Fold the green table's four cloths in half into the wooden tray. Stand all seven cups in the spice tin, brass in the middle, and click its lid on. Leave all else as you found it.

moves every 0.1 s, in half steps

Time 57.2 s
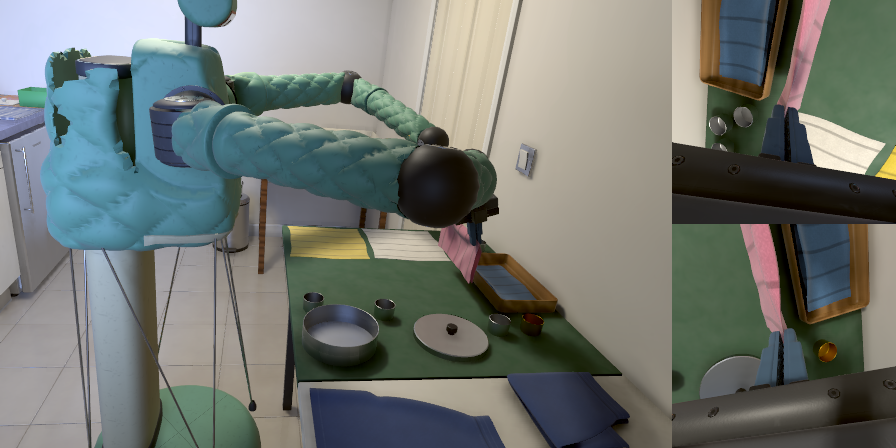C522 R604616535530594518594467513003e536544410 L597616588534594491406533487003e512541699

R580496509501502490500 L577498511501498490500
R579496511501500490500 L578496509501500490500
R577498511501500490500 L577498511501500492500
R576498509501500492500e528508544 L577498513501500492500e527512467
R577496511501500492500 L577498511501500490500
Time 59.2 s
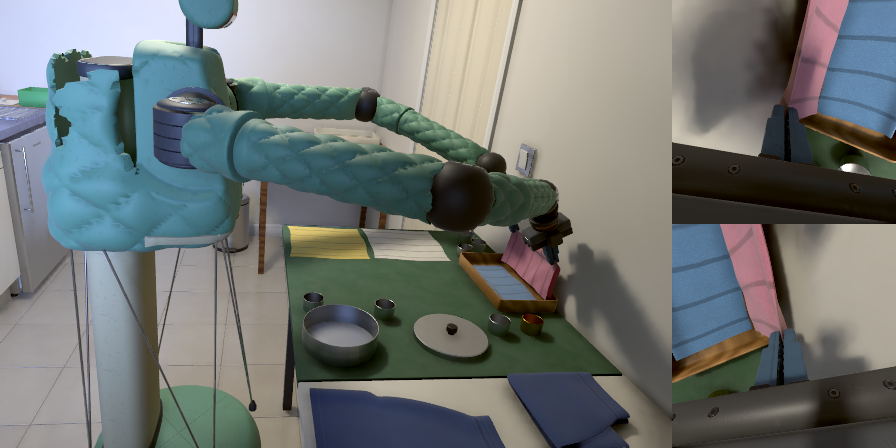C522 R659628542547586521586450512003e551555435 L651628595551586493414550488003e527552679

hold
hold
hold
hold
hold
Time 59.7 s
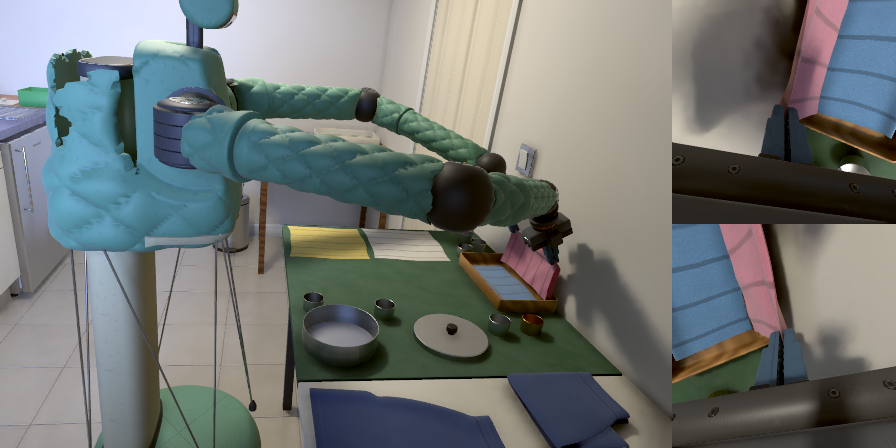C522 R659628542547586521586450512003e551555435 L651628595551586493414550488003e527552679

hold
hold
hold
hold
hold
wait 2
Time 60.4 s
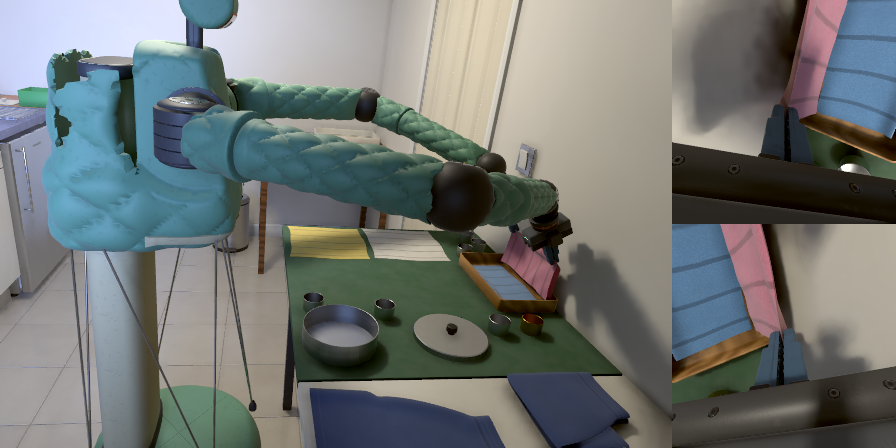C522 R659628542547586521586450512003e551555435 L651628595551586493414550488003e527552679

R496500501 L496502501
R496506501 L494506501
R492514501 L492514501
R488518498 L488516500
R480518497500500502500 L482520499
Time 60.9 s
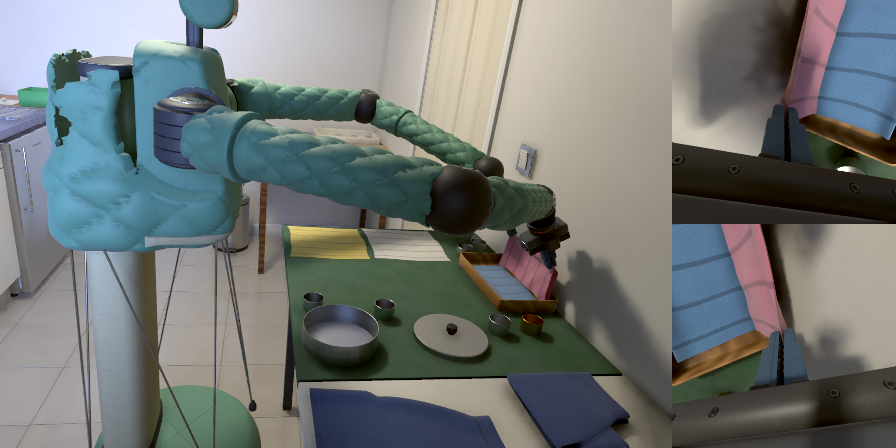C522 R657631541547586521586450512003e550556435 L650631595551586493414550488003e527553679

R474518498499500504500 L476518497500500502500
R472520498499500504500 L472520498499500504500
R472522496499500504500e505514511 L472518498499500504500
R472522496499500504500 L472520498499500504500
R474520498499500504500 L474520496499500504500
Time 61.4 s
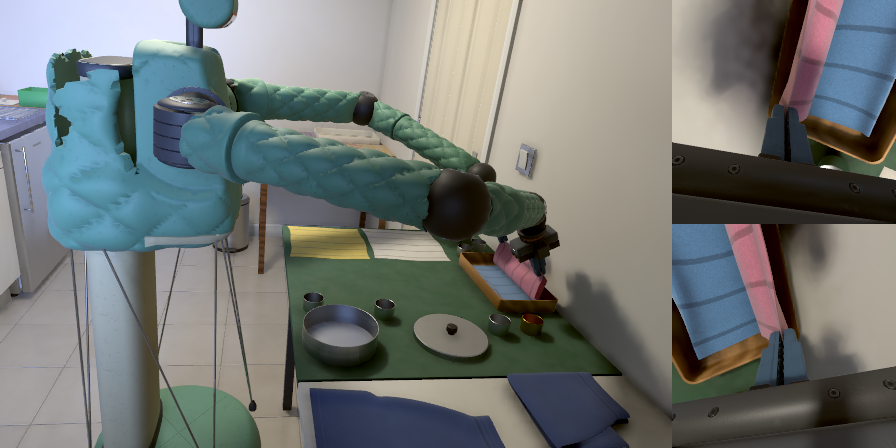C522 R651637541544587520588453512003e549557433 L643637594548587493413547488003e526556681

R474520496499500504500 L474522496499500504500
R474520496499500504500 L474522496499500504500
R472520498499500504500 L472522498499500504500
R472520500497500504500 L472520498499500504500
R474520498497500504500 L472520498499500506500
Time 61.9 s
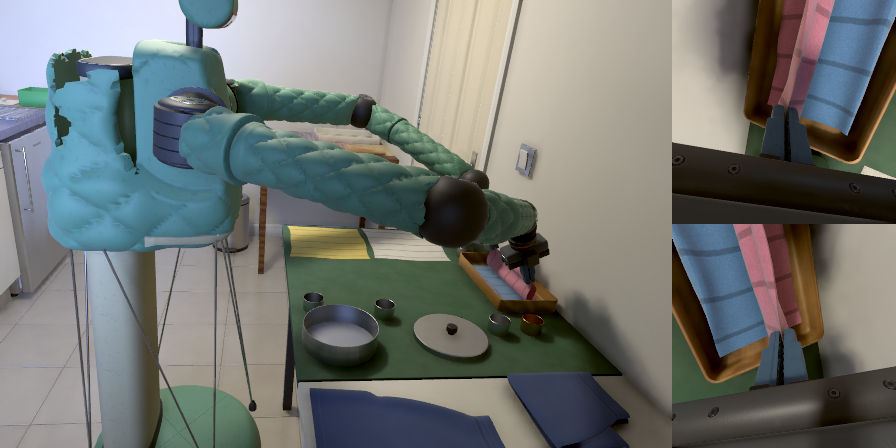C522 R644643540541589520589456513003e548560430 L637644593545589492411544488003e525558683

R474520498499500506500 L474520498499500506500
R474520496499500506500 L474520498499500506500
R474520496499500506500 L474520498499500506500e506516489
R472520496499500506500 L474520498499500506500e506516489
R472518496499500506500 L474520498499500506500e506520489
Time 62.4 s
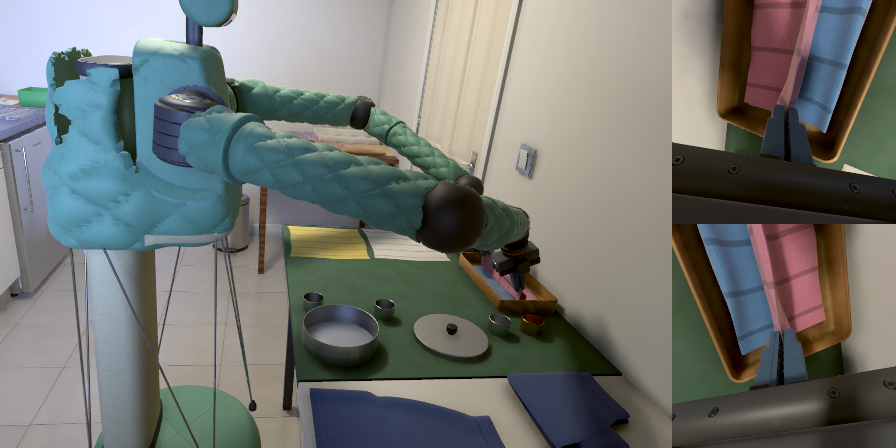C522 R638649539536591519591461513003e547562429 L631649592540591492409539487003e524560684

R472520498499500506500 L472522496499500506500e506522489
R474518498499500506500 L472518496499500506500
R476516499 L476516499
R480512499499500504500 L480512499499500504500
R482510499 L482508499
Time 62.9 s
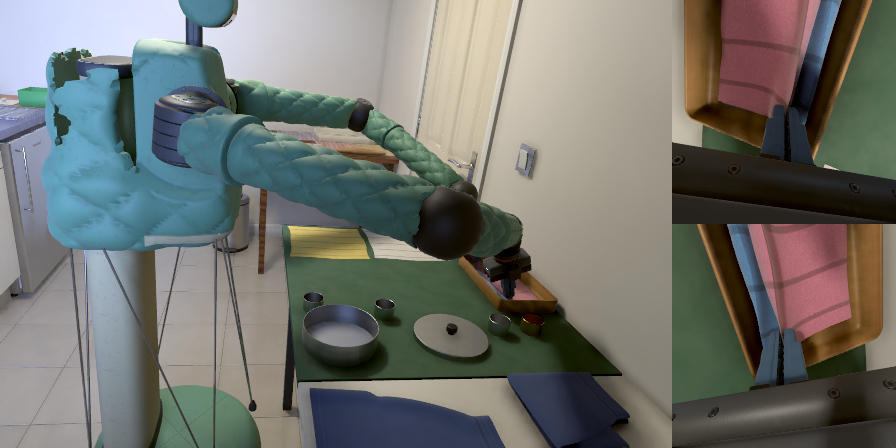C522 R633654538532593519593465513003e546564428 L625654591536593491407535487003e523562685

R488506500 L486504498500500502500
R492500499
hold
R498496502 L498498502
hold
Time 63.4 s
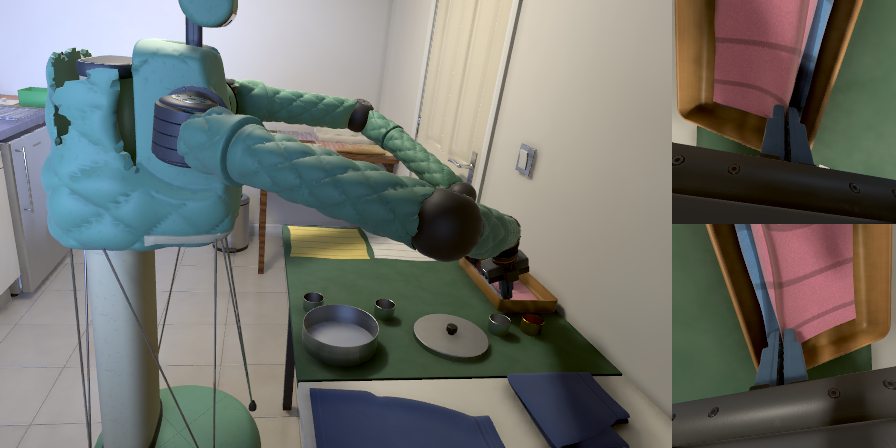C522 R632655538532593519593465513003e546564427 L624655591535593491407534487003e523563685

hold
hold
R498496500498500500513 L498496502500500500513
hold
R498496502
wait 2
